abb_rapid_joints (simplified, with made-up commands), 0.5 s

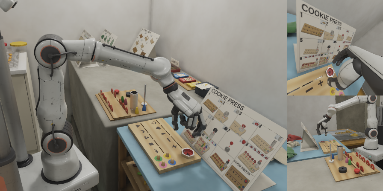R joints 24 -4 111 -49 56 45, 517 -290 956, 0 -2 -100, 40 -91 2, 64, tips 21 24 177, 34 109 178, 9 110 178, -14 57 94, -30 55 84. Torso joints 356. Base. Camera -196 -792 1520, 60 67 -44, 76 -65 6
MoveAbsJ [24.2,-3.7,111.3,-48.9,55.7,44.8], v10, fine, tool0;
g_MoveTo 64.5;
Set_thumb [21.2,23.7,176.9];
Set_index [33.5,109.4,178.4];
Set_middle [9.1,109.6,178.1];
Set_ring [-14.3,57.0,93.6];
Set_little [-30.1,55.3,84.2];
Set_torso [356.1];
Set_base [0.0,0.0,0.0];

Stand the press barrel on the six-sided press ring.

MoveAbsJ [9.9,-8.2,112.5,-52.0,64.6,47.0], v300, fine, tool0;
g_MoveTo 68.3;
Set_thumb [21.8,21.7,176.9];
Set_index [33.5,111.2,178.3];
Set_middle [9.1,111.5,178.1];
Set_ring [-14.4,57.2,93.2];
Set_little [-29.5,56.0,83.4];
Set_base [-0.1,0.1,0.0];
